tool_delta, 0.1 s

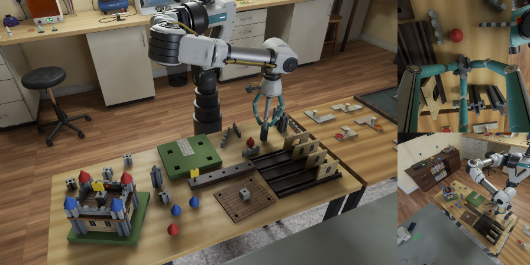R 233 643 865, 0 100 0, 29 0 96, 26, tips 0 -17 198, 18 9 199, -18 9 199. Base. Camera 720, -2 61 79, 100 4 0

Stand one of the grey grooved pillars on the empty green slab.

R506494471500500496485t500507498i487494496m512494496 B500500500
